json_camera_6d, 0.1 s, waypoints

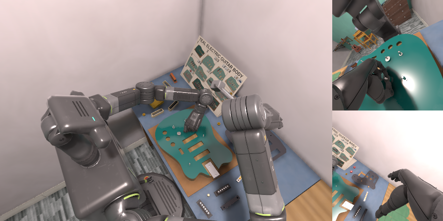R 254 52 599, 9 54 84, 86 -47 21, 96, tips 15 -12 123, 21 106 124, 4 106 125, -13 107 122, -28 104 102. L 138 101 1139, 9 54 84, 62 -69 38, 8, tips 17 -31 106, 18 -62 108, 7 -45 63, -10 -43 56, -22 -42 51. Base. Camera 1890, -9 -54 -84
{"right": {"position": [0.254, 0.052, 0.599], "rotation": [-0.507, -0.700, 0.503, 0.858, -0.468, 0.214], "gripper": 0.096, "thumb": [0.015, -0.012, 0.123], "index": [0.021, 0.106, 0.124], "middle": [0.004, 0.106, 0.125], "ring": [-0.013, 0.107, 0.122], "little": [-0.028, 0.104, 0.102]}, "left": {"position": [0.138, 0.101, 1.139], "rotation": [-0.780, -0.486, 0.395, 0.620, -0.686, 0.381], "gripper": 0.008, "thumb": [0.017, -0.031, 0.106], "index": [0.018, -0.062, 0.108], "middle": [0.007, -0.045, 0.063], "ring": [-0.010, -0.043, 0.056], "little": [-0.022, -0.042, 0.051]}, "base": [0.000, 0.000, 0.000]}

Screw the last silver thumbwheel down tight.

{"right": {"position": [0.254, 0.052, 0.598], "rotation": [-0.508, -0.699, 0.504, 0.857, -0.468, 0.215], "gripper": 0.096, "thumb": [0.015, -0.012, 0.123], "index": [0.021, 0.106, 0.124], "middle": [0.004, 0.106, 0.125], "ring": [-0.013, 0.107, 0.122], "little": [-0.028, 0.104, 0.102]}, "left": {"position": [0.137, 0.101, 1.139], "rotation": [-0.569, -0.663, 0.487, 0.818, -0.517, 0.252], "gripper": 0.000, "thumb": [0.018, -0.035, 0.104], "index": [0.019, -0.055, 0.104], "middle": [0.007, -0.045, 0.063], "ring": [-0.011, -0.043, 0.055], "little": [-0.022, -0.042, 0.051]}, "base": [0.000, 0.000, 0.000]}
